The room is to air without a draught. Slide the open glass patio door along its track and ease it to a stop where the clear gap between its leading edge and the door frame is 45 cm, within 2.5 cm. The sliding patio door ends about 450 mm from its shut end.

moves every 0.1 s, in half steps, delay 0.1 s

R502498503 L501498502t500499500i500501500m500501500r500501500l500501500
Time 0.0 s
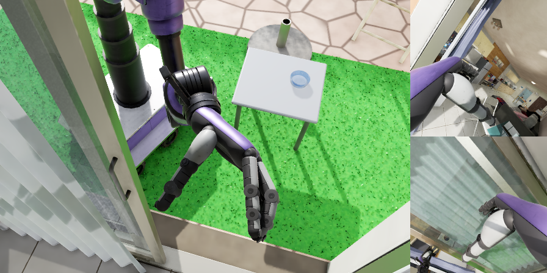C559 R304667467578513439438501421168t526482716i537682718m507683719r478684713l451681680e234748613 L500680315468516407409523535168t526518716i537318718m507317719r478316713l451319680e482784453

L502500503500504500500t500491501i500509501m500509500r500509500l500507504
L501504507502508499500t500488501i500515501m500512500r500512500l500508504
L499510511505516496500t500485501i500513500m500512500r500512500
L497512515506524495500t500487500i500511500m500512500r500512500l501507503
L496516518508530494500t500488500i500512500m500512500r500512500l500509504
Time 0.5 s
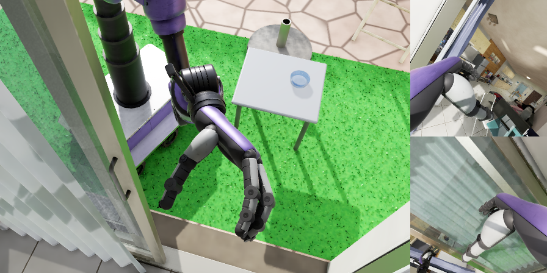C559 R304667467578513439438501421168t526482716i537682718m507683719r478684713l451681680e234748613 L498681316462518409412523542147t527505718i537333720m507329719r478329713l452331686e488784455

L495520519508534494500t500488500i500512500m500512500r500512500l499513504
L493520521509534493500t500487500i500512500m500512500r500512500l499510502
L493520521509532493500t500496500i500505500m500511500r500511500l499504500
L492522522509532493500t500497500i500504500m500505500r500505500l499497498
L491524520511532494500t499500500i500501500m500499500r500503500l499495497
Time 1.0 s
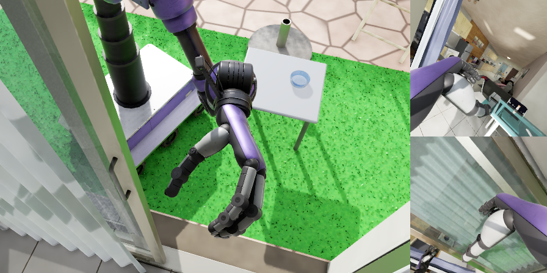C559 R304667467578513439439501421168t526482716i537682718m507683719r478684713l451681680e234748613 L494687322437528427431524569110t527486718i537351719m507349719r478349713l453353694e513780464

L492524519511532494500t500493500i500504500m500499500r500501500e565470507
L491524520508532494500t500498500i500501500m500502500l499496498e559468504
L491524520508532494500t500495500i500503500m500503500l499498499
L489526519509532493500t500501500i500499500
L485526520509532493500
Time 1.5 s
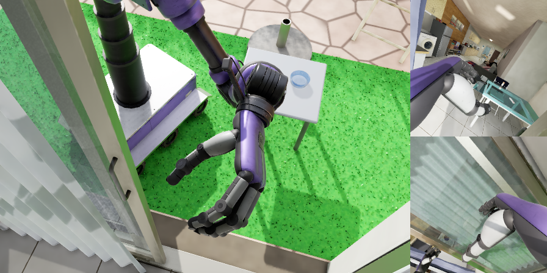C559 R304667467578513439438501421168t526482716i537682718m507683719r478684713l451681680e234748613 L489695330418538457462520590102t526482718i537354719m507352719r478351713l452348691e531772469

L485526520509532493500
L483526521509532493500
L482526522509532493500
L477528523509530493500
L475526523509530493500
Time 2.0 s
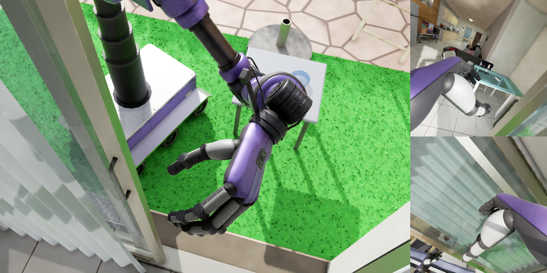C559 R304667467578513439438501421168t526482716i537682718m507683719r478684713l451681680e234748613 L483703337412546488494514599105t526483718i537353719m507352719r478351713l452348691e541764465

L470526524511532491500
L467524523509532493500
L466522522508532491500
L463522521508528491500
L464516519507524492500
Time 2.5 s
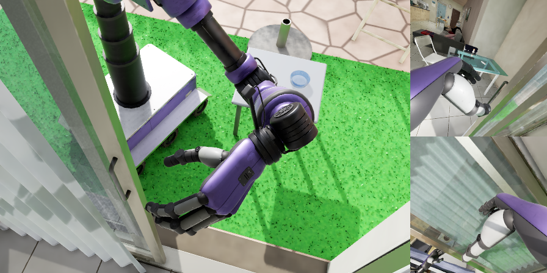C559 R304667467578513439438501421168t526482716i537682718m507683719r478684713l451681680e234748613 L473711345416551520526505596105t526483718i537353719m507352719r478351713l452348691e546756457

L470512516506520495500
L480508511503512498500
L488504507500506497500
L494500505
hold
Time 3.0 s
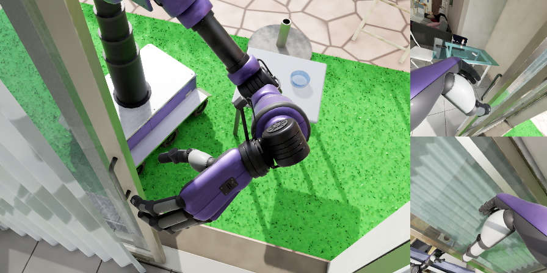C559 R304667467578513439438501421168t526482716i537682718m507683719r478684713l451681680e234748613 L467714349422553535541500591105t526483718i537353719m507352719r478351713l452348691e548751450

hold
hold
hold
hold
L502496503
hold
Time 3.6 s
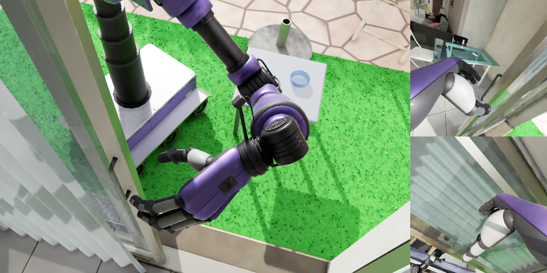C559 R304667467578513439438501421168t526482716i537682718m507683719r478684713l451681680e234748613 L467714349422553534540500592105t526483718i537353719m507352719r478351713l452348691e548751451

hold
L500498503t500499500i500501500m500501500r500501500l500502500
L491498505t500498500r500503500l500503500
L477498510t500493500i500504500m500502500r500505500l500504500
R501498502 L457498516t500499500i500501500m500501500
L442498520t500492500i500505500m500503500r500505500l500504500
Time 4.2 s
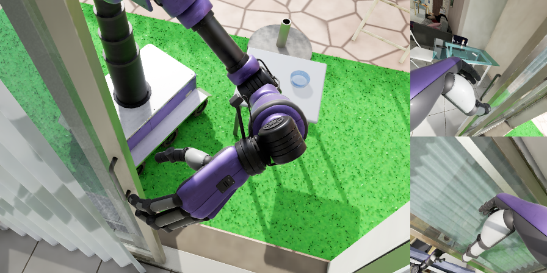C559 R304667467578513439438501421168t526482716i537682718m507683719r478684713l451681680e234748613 L465714350422553534540500592101t526481718i537354719m507353719r478354713l452351691e548751451

L437498524t500498500i500503500m500503500r500503500
L439498523t500496500i500505500m500505500r500504500l500504500
L446498519t500498500i500505500m500505500r500503500
L455498518t500496500i500505500m500505500r500505500l500504500
L470498514i500504500m500505500
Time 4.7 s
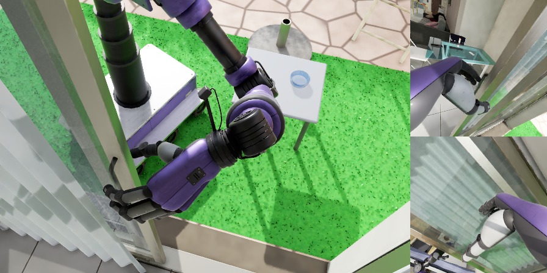C559 R304667467578513439438501421168t526482716i537682718m507683719r478684713l451681680e234748613 L448714355423554534540500592089t527475718i536361719m507359719r478360713l452357691e545754451

L482498509t500497500m500501500
Lt500491499i500505499m500503499
L500498503501500502500t500498500i500502500m500501500
Lt500502500i500499500m500502500
Lt500497500i500504500m500504500r500505500l500507500
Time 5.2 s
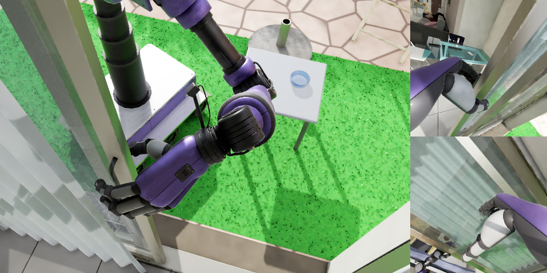C559 R304667467578513439438501421168t526482716i537682718m507683719r478684713l451681680e234748613 L443714357422553534540500592075t527467717i536367719m507364719r478364713l452360691e544755451

Lt500496500m500505500
Lm500505500r500505500l500506500
Lt500497500i500504500m500505500r500505500l500506500
Lt499497500m500505500r500505500l500506500
Lt499497500i500504500m500505500r500505500l500506500
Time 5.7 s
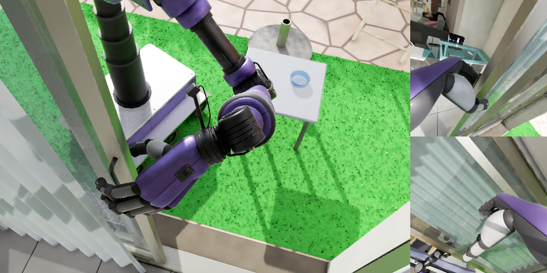C559 R304667467578513439438501421168t526482716i537682718m507683719r478684713l451681680e234748613 L443714357422553534540500592067t527465718i536372719m507371719r478371713l452369691e544755451

Lt500497500i500504500m500504500r500505500l500506500
Lt500496500i500504500m500504500r499500500l500505500
Lt500496500i500504500m500504500r500499500l500505500
Lt500496500i500504500m500504500l500505500
Lt500501500i500504500m500504500l500505500
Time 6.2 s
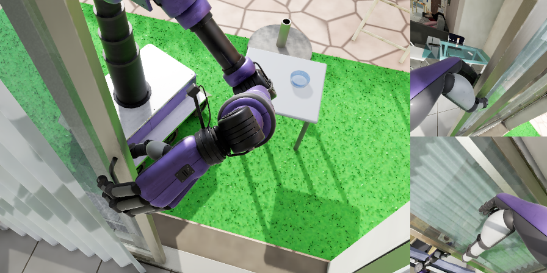C559 R304667467578513439438501421168t526482716i537682718m507683719r478684713l451681680e234748613 L443714357422553534540500592056t526460718i536378719m507378719r478374713l452378691e544755451

Li500503500m499504500l500505500
Li500503500m499504500l500505500
L501498502i500503500m500499500l500504500
Li501503500m500499500l500505500
Li501504500l500504500
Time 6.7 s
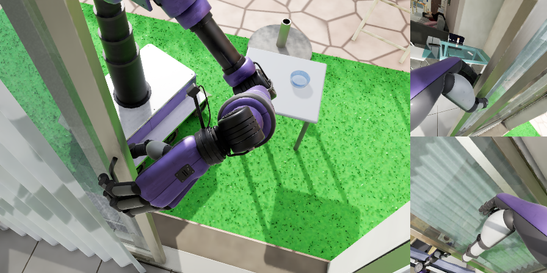C559 R304667467578513439438501421168t526482716i537682718m507683719r478684713l451681680e234748613 L443714357422553534540500592052t526461718i536384719m507382719r478373713l452386691e544755451

Ll500504500
Li500504500l500504500
Li500504500l500504500
Ll500504500
Li500504500l500504500
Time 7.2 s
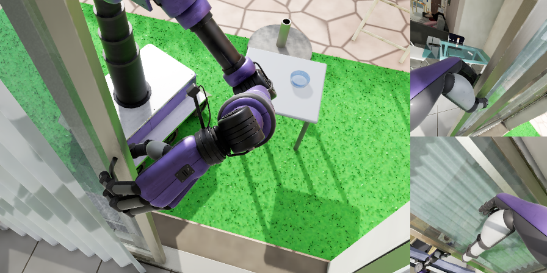C559 R304667467578513439438501421168t526482716i537682718m507683719r478684713l451681680e234748613 L443714357422553534540500592049t526461718i537390719m507381719r478373713l452393691e544755451

Li500504500l500504500
Lt500497500i500499500r500501500l500494500
Lt501488498i499503499m500503499r500502499l500490500
Lt502478496i499508497m500505498r500503499
Lt502473494i499512496m500507498r500504499
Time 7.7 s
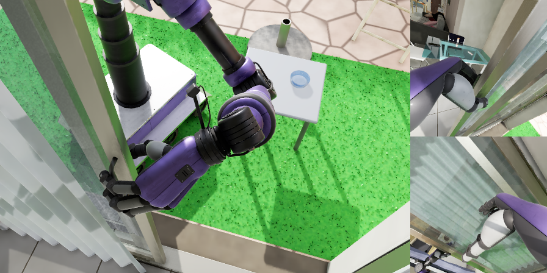C559 R304667467578513439438501421168t526482716i537682718m507683719r478684713l451681680e234748613 L443714357422553534540500592046t526459718i537392719m507382719r478374713l452391691e544755451

hold
Lt502474494i499511497m501507498l500501500
hold
Li500510498
Lm500505499
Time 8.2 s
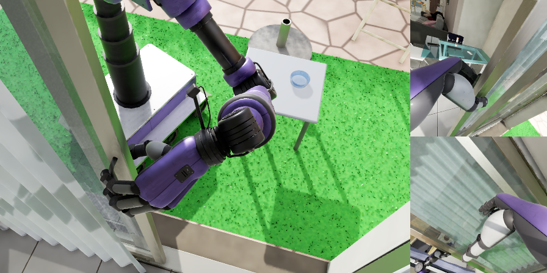C559 R304667467578513439438501421168t526482716i537682718m507683719r478684713l451681680e234748613 L443714357423553535541499591041t526457717i536395718m507384718r478374712l452388691e544754451

L506498501
L512498498
L523498494
L540498489
L562496482
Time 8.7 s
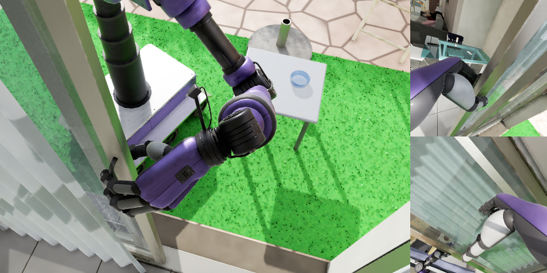C559 R304667467578513439438501421168t526482716i537682718m507683719r478684713l451681680e234748613 L443714357423553535542500591042t528457718i537394719m507384719r478374713l452388691e544755451

L583496475
L598496469
L606496467
L606496467
L605496465
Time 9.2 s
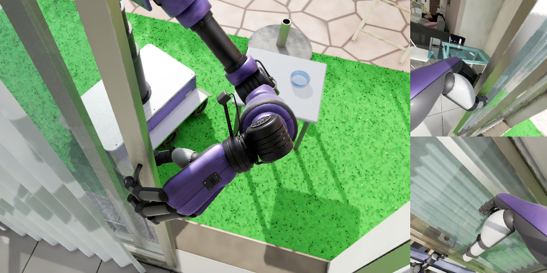C559 R304667467578513439438501421168t526482716i537682718m507683719r478684713l451681680e234748613 L459714352423553535542501591042t529456718i538392719m508383720r478374713l452388691e546753451

L604496466
L605496468
L606496467
L606496467
L604496466
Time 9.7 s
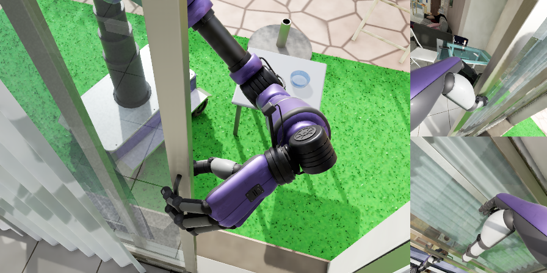C559 R304667467578513439438501421168t526482716i537682718m507683719r478684713l451681680e234748613 L484714345423553535542501591042t529456718i538392719m508383720r478374713l452388691e550747448

L598496469
L592496471
L584496474
L575496476
L567496478
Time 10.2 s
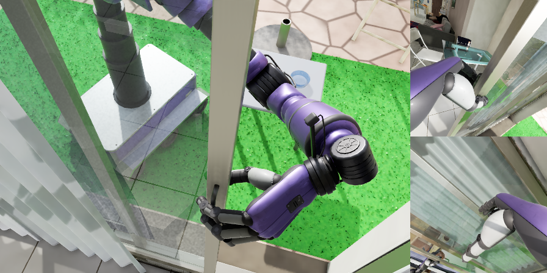C559 R304667467578513439438501421168t526482716i537682718m507683719r478684713l451681680e234748613 L504714338423553535542500591042t528456718i538392719m508383719r478375712l452388691e554739444

L558496482
L547496486
L537496489
L527496492
L518496494
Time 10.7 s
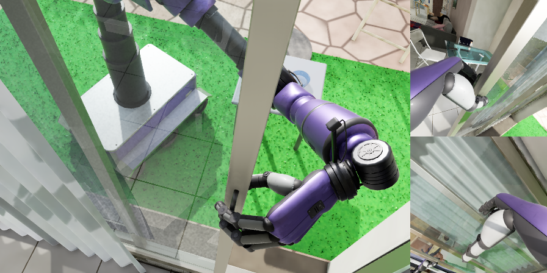C559 R304667467578513439438501421168t526482716i537682718m507683719r478684713l451681680e234748613 L514714336423553535542500591042t528456718i538392719m508383719r478375712l452388691e556733441

hold
hold
L504500502500500500500
hold
hold
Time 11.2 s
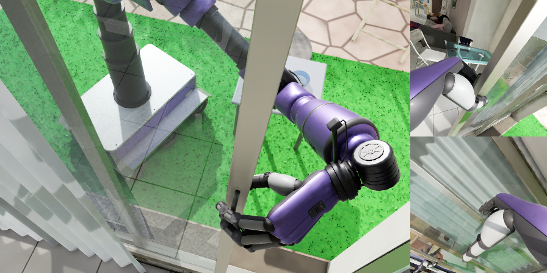C559 R304667467578513439438501421168t526482716i537682718m507683719r478684713l451681680e234748613 L514714336424554536543500590042t528456718i537393719m507384719r478375712l452388691e557733440

L504500502
L502500503500500500500
hold
hold
hold
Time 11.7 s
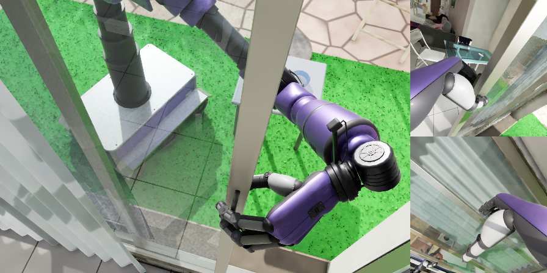C559 R304667467578513439438501421168t526482716i537682718m507683719r478684713l451681680e234748613 L514714336424554536543500590041t528456718i537393719m507384719r478375712l452388691e557732440

hold
L502498503500500500500
hold
hold
hold
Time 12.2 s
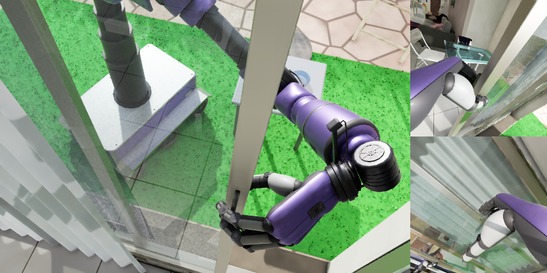C559 R304667467578513439438501421168t526482716i537682718m507683719r478684713l451681680e234748613 L514714336424554537543500590041t528456718i537394719m507384719r478375712l452388691e557732440

Lt500485497i499507498m500503499r500502500
Lt500497500i500501500m500501500r500501500
Lt500501500i500499500m500499500r500499500l500499500
L502500503t500502500i500498500m500497500r500497500l500497500
Lt500503500i500497500m500496500r500496500l500495500
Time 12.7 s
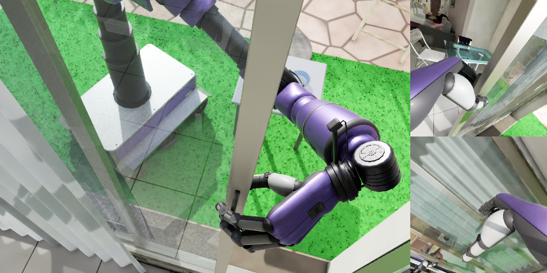C559 R304667467578513439438501421168t526482716i537682718m507683719r478684713l451681680e234748613 L514714335424554536543500590045t528458718i537391719m507383719r478374712l452388691e557732440

Lt500505500i500492500m500494500r500493500l500491500
Lt499512500i499486500m500485500r500486500l500481500
Lt499516499i500476500m500482499r500482500l500476500
Lt499510500i500480501m500488500r500489500l500482500
Lt499504500i500488500r500498500
